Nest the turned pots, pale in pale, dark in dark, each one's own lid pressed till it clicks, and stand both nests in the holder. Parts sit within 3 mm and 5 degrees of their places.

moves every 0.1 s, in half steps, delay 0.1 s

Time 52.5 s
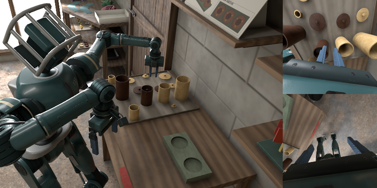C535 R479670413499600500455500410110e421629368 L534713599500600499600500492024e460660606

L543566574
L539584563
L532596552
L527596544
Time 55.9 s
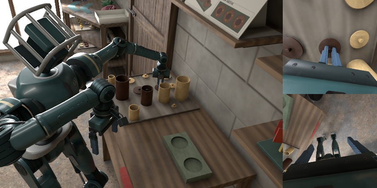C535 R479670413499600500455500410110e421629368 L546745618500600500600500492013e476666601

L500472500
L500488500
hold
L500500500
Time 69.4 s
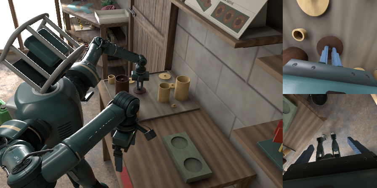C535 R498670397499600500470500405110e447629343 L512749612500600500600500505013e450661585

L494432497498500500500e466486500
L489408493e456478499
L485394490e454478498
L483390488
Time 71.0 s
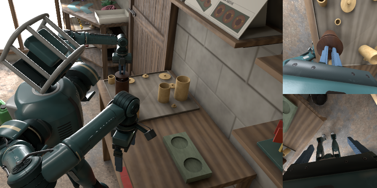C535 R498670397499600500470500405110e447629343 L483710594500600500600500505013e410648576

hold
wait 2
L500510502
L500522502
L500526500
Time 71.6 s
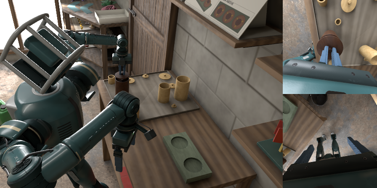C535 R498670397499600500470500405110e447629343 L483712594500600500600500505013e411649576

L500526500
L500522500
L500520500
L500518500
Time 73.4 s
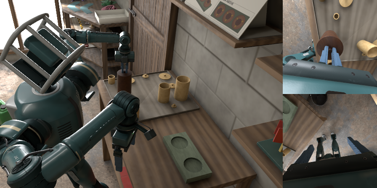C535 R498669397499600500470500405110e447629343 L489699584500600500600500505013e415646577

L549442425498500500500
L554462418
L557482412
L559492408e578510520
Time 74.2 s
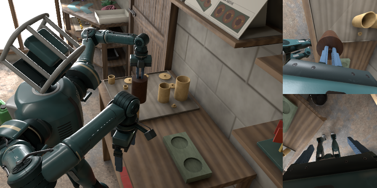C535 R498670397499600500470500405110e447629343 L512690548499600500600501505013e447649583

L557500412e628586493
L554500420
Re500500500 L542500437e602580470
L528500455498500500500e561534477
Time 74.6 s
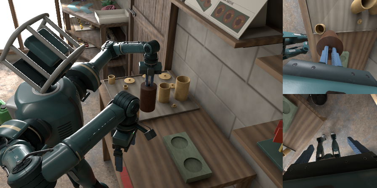C535 R498670397499600500470500405110e447629343 L523690532499600500600501505013e473667579

Re500498500 L518494470e532500486
L515496474e528500487
L515498476e527502489
L515500476e527502489
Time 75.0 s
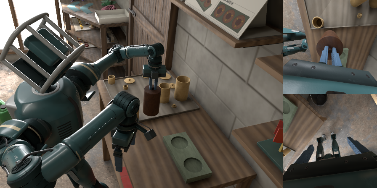C535 R498670397499600500470500405110e447629343 L527690527499600500600501505013e479668576

L515498476e524502489
L518496470e530500485
L533502448e550500470
L552506424e571494450
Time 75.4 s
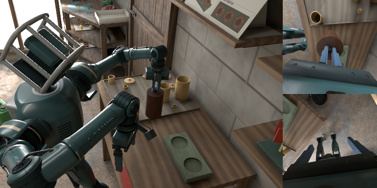C535 R498669397499600500470500405110e447629343 L531690520500600500600500506013e487668571

Re500496500 L559510408e574484440
Re500498502 L560510406e566472437
L560512406e563476433
L559510408e559480427
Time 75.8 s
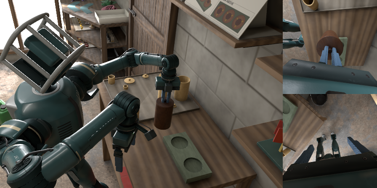C535 R498670397499600500470500405110e447629343 L543692501499600500600501505013e501663557

L562512407e556480420
L562512407e551482415
L560512406e547486409
L559512408e542496404
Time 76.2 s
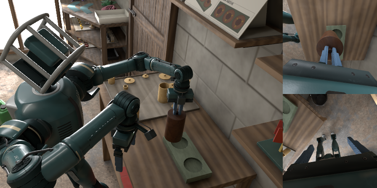C535 R498670397499600500470500405110e447629343 L556695481499600500600501506013e512660539

L559512408e537496398
L559514408e529496391
L557512412e522498388
L552512422e513500393
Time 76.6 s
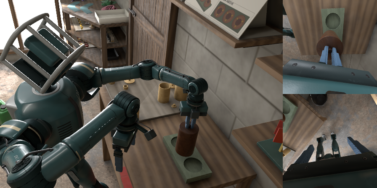C535 R498670397499600500470500405110e447629343 L568698463499600500600501506013e519659517

L537518442e504500418
L525520461
L515516480
L507510489
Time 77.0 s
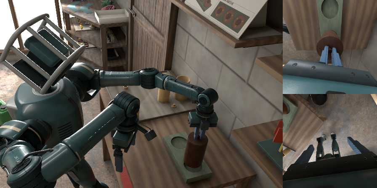C535 R498670397499600500470500405110e447629344 L574702453499600500600501506013e519660503

hold
hold
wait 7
L500498500
L500502502500500498500
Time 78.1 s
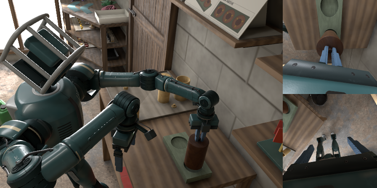C535 R498670397499600500470500405110e447629344 L574703453499600500600501505013e519660503

L502512504
L502522504
L500528502
L500526500
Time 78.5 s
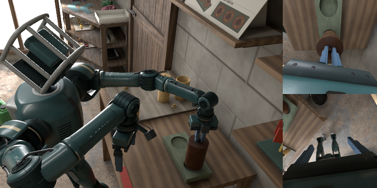C535 R498670397499600500470500405110e447629344 L575706453500600500600500506013e519663504

L500518500
L500512500
L498506500
L498506500500500500510
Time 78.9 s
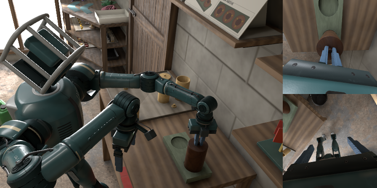C535 R498670397499600500470500405110e447629344 L575710453500600500600500506013e520664504

L500502500500500500507
hold
L500500500
hold
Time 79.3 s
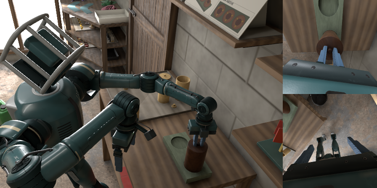C535 R498670397499600500470500405110e447629344 L575711453500600500600500505020e520665504

hold
L500482504
L498464514
L497466542
L493484576500500500504
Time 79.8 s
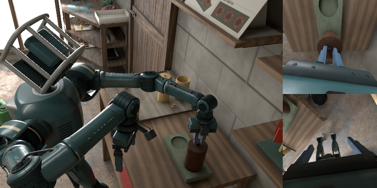C535 R498670397499600500470500405110e447629344 L574706455500600500600500505020e520663508

L492506600e492504598
L489524609e486510603
L489532611e480516598
L489536609e473516593
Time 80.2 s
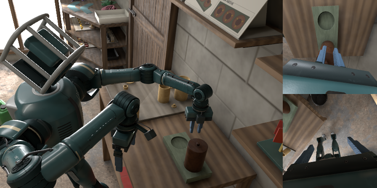C535 R498670397499600500470500405110e447629344 L573708476501600500600499505024e517665529

L491536610e472516583
L491536610
L491536610
L489536611
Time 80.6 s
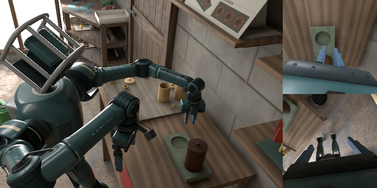C535 R498670397499600500470500405110e447629343 L571716498501600499600500505024e510668546

L489536609502500500500
L491534610
L491534610
L491536612e458502547
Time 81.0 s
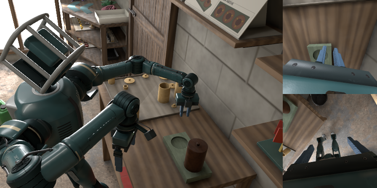C535 R498670397499600500470500405110e447629343 L569723521501600500600499505024e501671558

L489536609
L489536609
L491536610
L491536610
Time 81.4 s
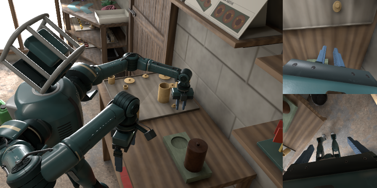C535 R498670397499600500470500405110e447629343 L567731544500600500600500505024e494672565

L491536610
L489536605
L492536584
L495534560502500500500
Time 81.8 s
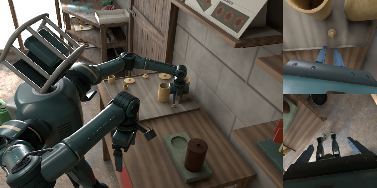C535 R498670397499600500470500405110e447629343 L565739566500600499600500506024e490674568

L498526530
L501516512
L500506504
hold
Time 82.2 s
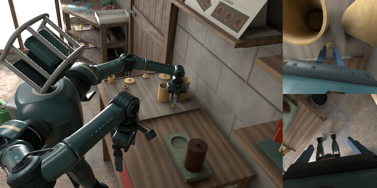C535 R498670397499600500470500405110e447629343 L565744572500600500600500505024e491675567

hold
hold
hold
L500510498
L500520498
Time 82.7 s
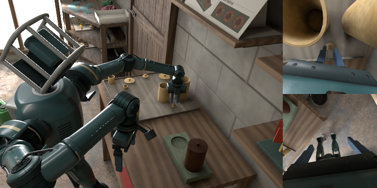C535 R498670397499600500470500405110e447629343 L565744572500600500600500506024e491675567

L500522498
L500516500
L500508500
hold
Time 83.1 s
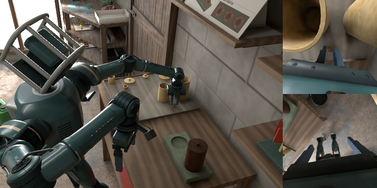C535 R498670397499600500470500405110e447629343 L565747572500600500600500506024e491676567

hold
L500500500500500500476
L500502500
hold
hold
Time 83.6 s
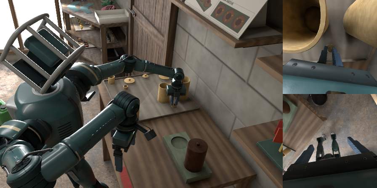C535 R498670397499600500470500405110e447629343 L565748572500600500600500506013e491676567

hold
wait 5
L500492500
L500474500
L494446499e492474513
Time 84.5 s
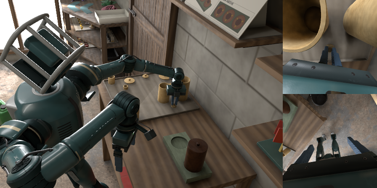C535 R498670397499600500470500405110e447629343 L565746571500600500600500505012e491676567

L486416500
L476398501498500502500
L470394500498502502500
L460402499500504502500
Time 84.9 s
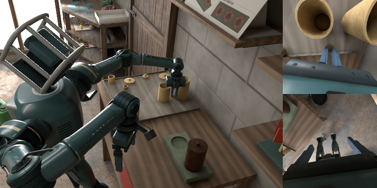C535 R498670397499600500470500405110e447629343 L561726572500600499600500505012e485669572

L443418501
L423444507500504502500
L404474513498508502500
L393494519498510502500
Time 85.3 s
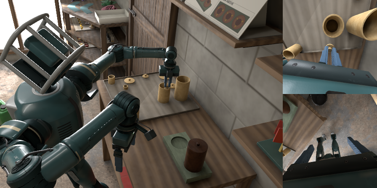C535 R498670397499600500470500405110e447629343 L546714573500600500600500501012e471667580

L390502525498510500500
L391506533500508500500e390496525
L394510542500508502500
L401520549500508502500
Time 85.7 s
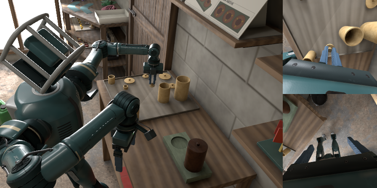C535 R498670397499600500470500405110e447629343 L523715580501600500600499495012e448665585

L409532555500510502500
L416540562500510502500e418502496
L421542567500508502500
L429542574500508500500
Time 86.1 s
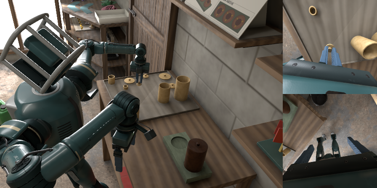C535 R498669397499600500470500405110e447629343 L506722592500600500599500488012e431665584

L432542578500508500500
L438542583500508500500
L443540586500508500500
L454538577502506500500
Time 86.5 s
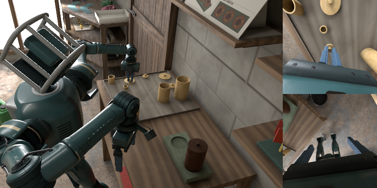C535 R498670397499600500470500405110e447629343 L493731609500600499598500482012e423665583

L467536556502504500500
L482530534
L492520517
L497510506e502508502
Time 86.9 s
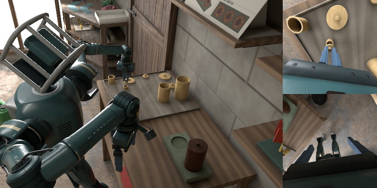C535 R498670397499600500470500405110e447629343 L488738618500600500598500481012e423666583

Le498508498
L500500500
hold
hold
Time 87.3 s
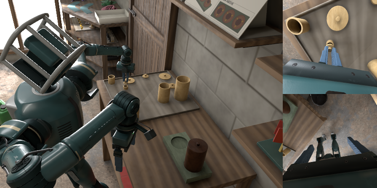C535 R498670397499600500470500405110e447629343 L488738618500600500598500481012e423667583

hold
L502510498
L502520498
L502526500
L500526500500502500500
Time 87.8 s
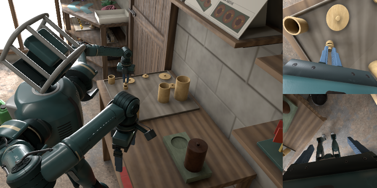C535 R498670397499600500470500405110e447629343 L489741618500600500598500481012e424668583

L500522500
L500520500
L500516500
L500516500
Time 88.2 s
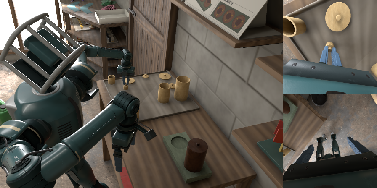C535 R497670396499600500470500405110e447629343 L489745618500600500598500480012e425669583

hold
hold
hold
hold
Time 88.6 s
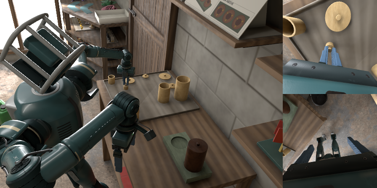C535 R497670396499600500470500405110e447629343 L489745618500600500598500480012e425669583

L498496502
L494478503
L478452513
L459432523
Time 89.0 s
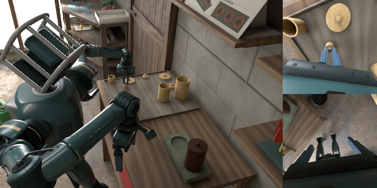C535 R498670397499600500470500405110e447629343 L487740619500600500598500480013e423667583

L441432537
L430442546e461490487
L424456549
L424466549
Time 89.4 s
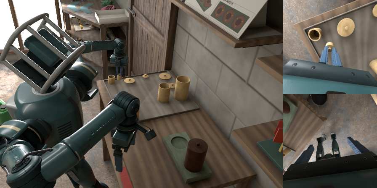C535 R498670397499600500470500405110e447629343 L473728628500600500598499480013e415665580

L439482541
L456496529
L476506515
L489508507
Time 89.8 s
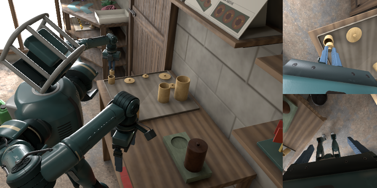C535 R498670397499600500470500405110e447629343 L463726634500600500598500480013e412664579

hold
hold
L500500500
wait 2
L500510502
L502522502
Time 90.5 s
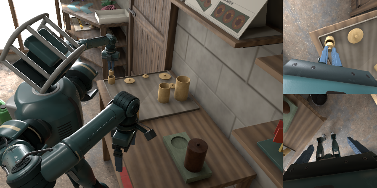C535 R498670397499600500470500405110e447629343 L463727634500600500598500480013e412665579

L502530502
L502530500
L500532500
L500534500
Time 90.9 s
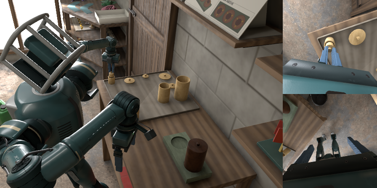C535 R498670397499600500470500405110e447629343 L463733635500600500598500480013e413667580

L500534500
L500528500
L500518500
L500510500500502502510
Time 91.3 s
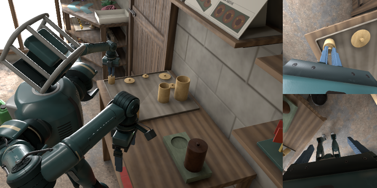C535 R498670397499600500470500405110e447629343 L463739635500600500598500480013e414669580

L500504500500502500507
L500500500500500500500
hold
L500500500
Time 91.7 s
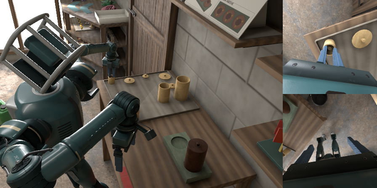C535 R498670397499600500470500405110e447629343 L463740635500600500598500479020e414669580

hold
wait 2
L500488500
L500476500
L500470500
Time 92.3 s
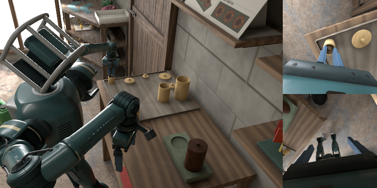C535 R498670397499600500470500405110e447629343 L463738635500600500598500479020e414668580

L500472500
L500482500
hold
hold
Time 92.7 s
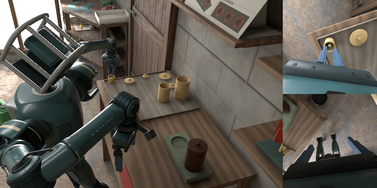C535 R498670397499600500470500405110e447629343 L463734635500600500598500479020e413667580

hold
B499502500
B495506500
B490512500
B485519501
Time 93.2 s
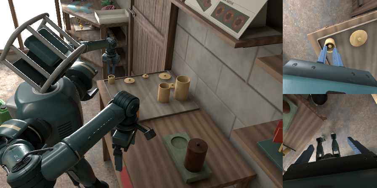C535 R497670399499600500470500405110e446629346 L462734637500600500598500479020e412667582

B481525501
B478529501
B475532501
B472535502
